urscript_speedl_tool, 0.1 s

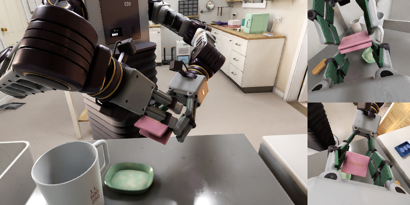R -2 195 361, 47 66 59, 78 0 -63, 71. L 13 249 379, -55 46 -69, -78 1 63, 71. Camera 393, -2 44 90, 100 5 0

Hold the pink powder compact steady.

speedl(in_tool([0.017, -0.004, 0.002, 0.01, -0.74, 0.02]), a=5) # right
rq_move(116) # right
speedl(in_tool([0.000, 0.000, 0.001, 0.00, 0.00, 0.00]), a=5) # left
rq_move(116) # left
